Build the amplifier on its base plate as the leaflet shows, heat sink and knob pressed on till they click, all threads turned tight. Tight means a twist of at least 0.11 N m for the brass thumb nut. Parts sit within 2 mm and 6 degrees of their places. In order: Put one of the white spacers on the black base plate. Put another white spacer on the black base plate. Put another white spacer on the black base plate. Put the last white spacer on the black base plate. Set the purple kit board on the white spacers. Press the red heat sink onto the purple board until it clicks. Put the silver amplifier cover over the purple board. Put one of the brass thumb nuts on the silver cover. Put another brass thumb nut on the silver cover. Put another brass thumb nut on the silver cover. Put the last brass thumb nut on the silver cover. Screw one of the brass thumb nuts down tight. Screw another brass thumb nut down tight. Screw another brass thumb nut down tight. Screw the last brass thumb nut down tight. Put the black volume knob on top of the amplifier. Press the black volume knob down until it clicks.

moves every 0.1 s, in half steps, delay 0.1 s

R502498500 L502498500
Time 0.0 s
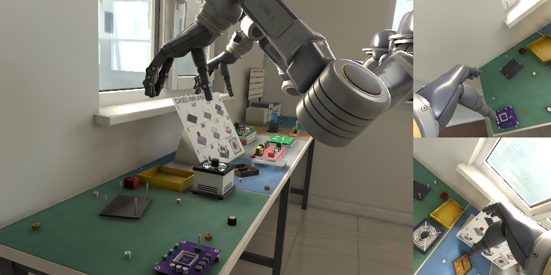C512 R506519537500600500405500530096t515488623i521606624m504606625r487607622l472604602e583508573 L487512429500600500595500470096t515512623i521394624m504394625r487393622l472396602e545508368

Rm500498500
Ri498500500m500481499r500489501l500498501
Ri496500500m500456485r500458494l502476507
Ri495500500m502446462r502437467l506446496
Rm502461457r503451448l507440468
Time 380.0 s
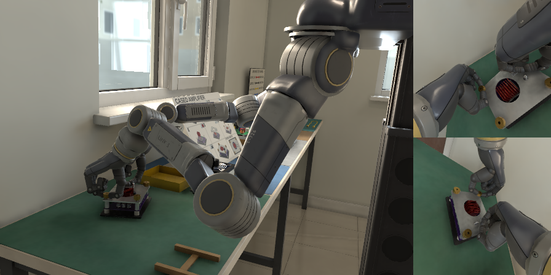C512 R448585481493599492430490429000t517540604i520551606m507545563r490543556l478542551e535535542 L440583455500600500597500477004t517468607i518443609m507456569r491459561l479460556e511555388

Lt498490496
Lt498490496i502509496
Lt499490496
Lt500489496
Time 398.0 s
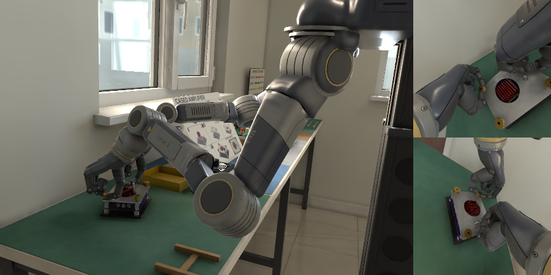C512 R448585480493599492430490429000t517540604i520551606m507545563r490543556l478542551e535535542 L440583455500600500597500477001t511466607i523445608m507456570r491459562l479460556e511555388

Lt498500499i504499500
Lt496501499i504497500
Lt498502499i502496500
Lt503502500i498495500
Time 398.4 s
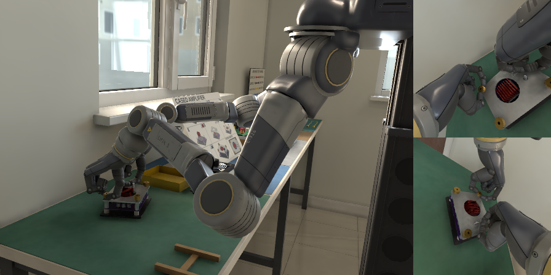C512 R448585480493599492430490429000t517540604i520551606m507545563r490543556l478542551e535535542 L440583455500600500597500477002t507466606i528444608m507456570r491459562l479460556e511555388

Lt508503500i493495500
Lt511502500i491496500
Lt509501500i493499500
Lt505497499i497504499
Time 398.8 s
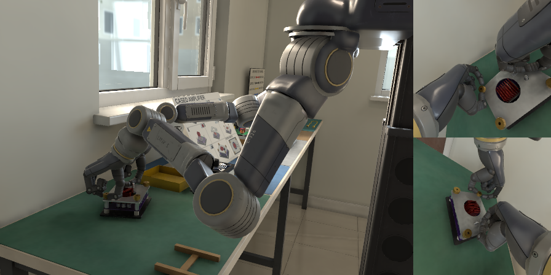C512 R448585480493599492430490429000t517540604i520551606m507545563r490543556l478542551e535535542 L440583454500600500597500477008t516470606i520438608m507456570r491459562l479460556e511555388

Lt501493498i500509498
Lt501490497i502511497
Lt499491497
hold
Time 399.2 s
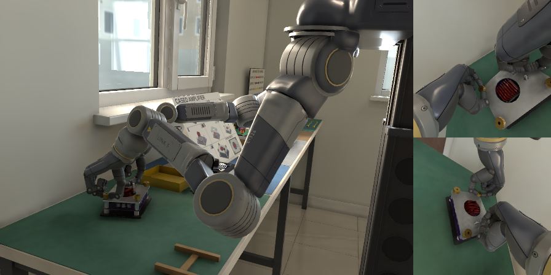C512 R448585480493599492430490429000t517540604i520551606m507545563r490543556l478542551e535535542 L440583455500600500597500477004t518468607i519443608m507456570r491459562l479460556e511555388

Lt498491497
hold
Lt498490496i502508496
Lt498490496
